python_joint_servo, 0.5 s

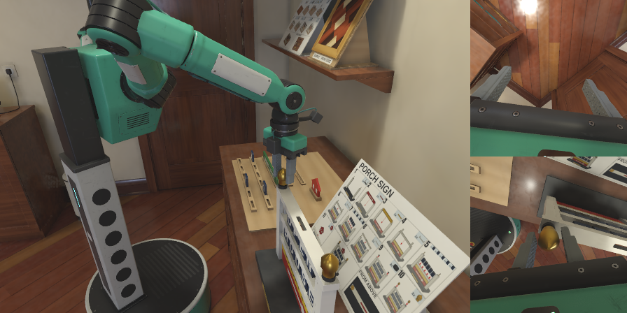R joints 45 136 -76 116 -69 60 -13, 176 -681 300, 0 0 -100, -14 -99 0, 38. L joints 128 69 -111 115 108 -98 44, 477 375 434, 0 0 -100, 0 100 0, 110. Torso joints 672. Base. Camera -369 -1130 705, 58 68 -44, 74 -67 -5
right.servo_j([0.792, 2.367, -1.333, 2.023, -1.199, 1.051, -0.234])
right.gripper.move(0.038)
left.servo_j([2.233, 1.208, -1.935, 2.000, 1.885, -1.713, 0.772])
left.gripper.move(0.110)
torso.move(0.672)
base.move(0.000, 0.000, 0.000)

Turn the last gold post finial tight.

right.servo_j([0.937, 2.344, -1.360, 2.025, -1.281, 1.156, -1.227])
